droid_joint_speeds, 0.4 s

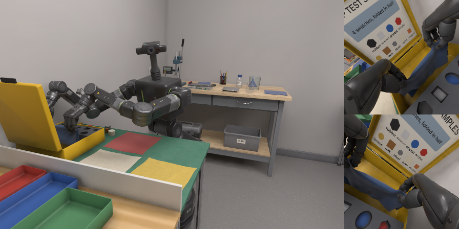R joints 69 26 -19 83 43 -91 -2, 659 -245 906, 7 3 -100, 93 36 7, 1, tips 16 44 122, 21 58 125, 5 60 124, -13 56 122, -27 57 109. L joints 93 3 -70 81 41 -90 75, 601 -92 906, 7 -13 -99, -100 -5 -7, 0, tips 15 -38 125, 21 -53 126, 4 -52 126, -13 -47 121, -27 -49 109. Torso joints 170. Base. Camera 1084 974 1307, -74 -61 -29, -64 77 2

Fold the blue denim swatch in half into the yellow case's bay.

[-0.01, -0.06, -0.04, -0.15, -0.05, 0.14, -0.05, 1.00, 0.000, 0.000, 0.000, 0.000, 0.000, 0.000, 0.000, 0.000, 0.000, 0.000, 0.000, 0.000, 0.000, 0.000, 0.000, -0.06, 0.02, -0.02, -0.09, -0.05, 0.13, -0.06, 1.00, 0.000, 0.000, 0.000, 0.000, 0.000, 0.000, 0.000, 0.000, 0.000, 0.000, 0.000, 0.000, 0.000, 0.000, 0.000, 0.000, 0.000, 0.000, 0.000]
